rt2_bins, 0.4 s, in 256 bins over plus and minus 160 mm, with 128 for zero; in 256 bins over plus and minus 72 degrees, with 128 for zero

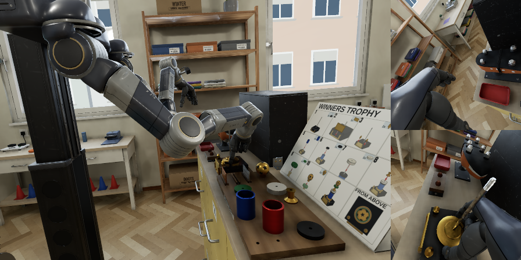R 506 73 55, -28 9 -96, 32 95 0, 43, tips 15 8 124, 15 86 126, 6 45 63, -10 43 56, -22 42 51. L 375 430 261, 0 0 -100, -72 -69 0, 96, tips 15 12 123, 21 -106 124, 4 -106 125, -13 -107 122, -28 -104 102. Base. Camera 287 -770 361, 9 98 -20, 99 -11 -7

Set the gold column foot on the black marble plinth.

0 128 128 133 128 128 128 124 128 124 128 128 131 128 128 126 134 128 126 131 127 128 130 128 128 128 128 128 128 0 128 128 128 128 128 128 128 128 128 128 128 128 128 128 128 128 128 128
